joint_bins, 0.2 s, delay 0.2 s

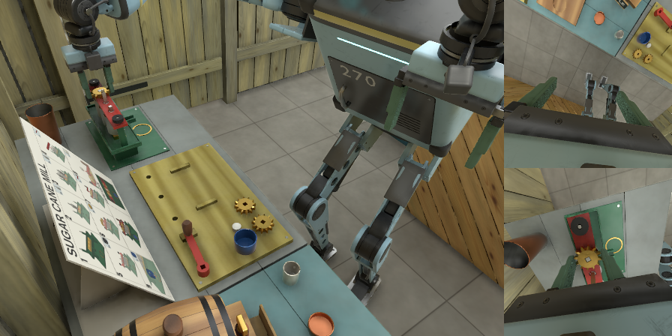R joints 144 73 -116 82 -83 84 -69, 508 -555 122, 0 0 -100, -97 24 0, 47. L joints 150 50 -82 121 120 -104 77, 386 206 316, 0 0 -100, 0 -100 0, 110. Torso joints 305. Base. Camera 876 307 641, -55 -49 -67, -68 73 2

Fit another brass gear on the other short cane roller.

128 128 128 128 128 128 128 141 128 128 128 128 128 128 128 255 128 128 128 128
